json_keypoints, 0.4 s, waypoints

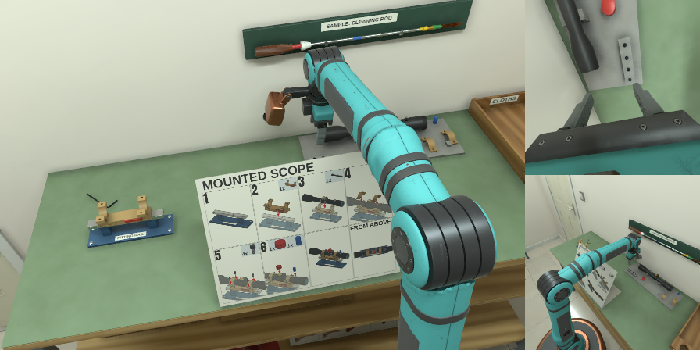R 767 43 962, 15 2 -99, -99 3 -15, 71. Base. Camera -147 281 1757, 70 -6 -72, -15 -99 -7
{"arm": {"points": [748.6, 41.3, 1080.2, 811.4, 41.8, 968.4, 721.8, 44.8, 954.9]}, "base": [0.0, 0.0, 0.000]}

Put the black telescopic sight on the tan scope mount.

{"arm": {"points": [795.0, -128.7, 1070.0, 863.6, -131.0, 961.6, 774.8, -127.6, 943.4]}}
